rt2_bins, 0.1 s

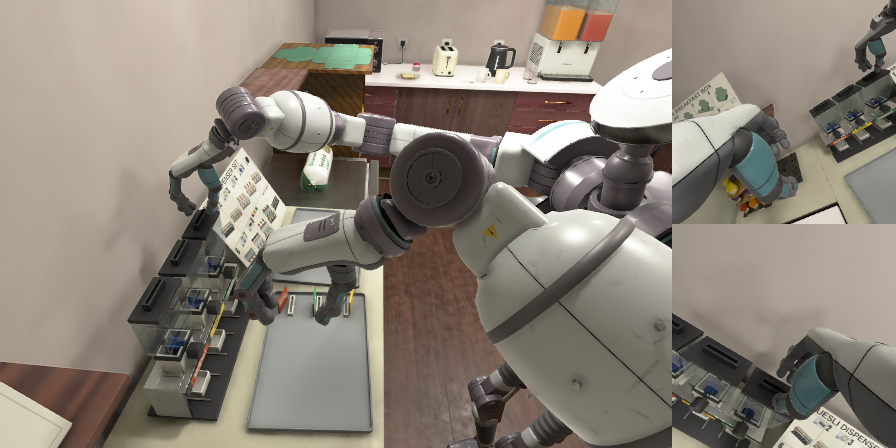R 910 -276 365, 4 2 -100, 98 -20 3, 27, tips 21 34 153, 33 82 154, 9 82 155. L 716 187 492, 16 -3 -99, -97 20 -16, 50, tips 21 -23 153, 34 -93 154, 9 -93 154. Base. Camera 727 517 867, -15 -79 -59, -98 18 1

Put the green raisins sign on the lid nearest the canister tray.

0 112 132 131 128 128 128 197 128 128 128 128 128 128 128 128 128 128 128 128 128 128 128 149 128 128 128 128 128 128 128 128 128 128 128 128
